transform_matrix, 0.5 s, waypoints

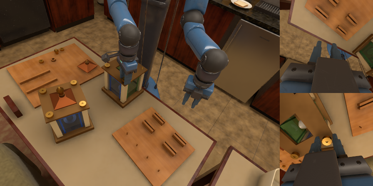R 486 84 195, -1 0 -100, 63 77 -1, 34. L 502 379 220, 0 0 -100, 1 -100 0, 28. Base. Camera 992 280 765, -62 -14 -77, -37 92 13
right matrix: -0.773 0.635 -0.006 0.486 0.635 0.773 -0.005 0.084 0.001 -0.007 -1.000 0.195; gripper: 0.034
left matrix: 1.000 0.008 0.002 0.502 0.008 -1.000 -0.001 0.379 0.002 0.001 -1.000 0.220; gripper: 0.028
base: 0.000 0.000 0.000

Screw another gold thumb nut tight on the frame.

right matrix: -0.878 0.479 -0.006 0.486 0.479 0.878 -0.006 0.084 0.002 -0.008 -1.000 0.194; gripper: 0.012
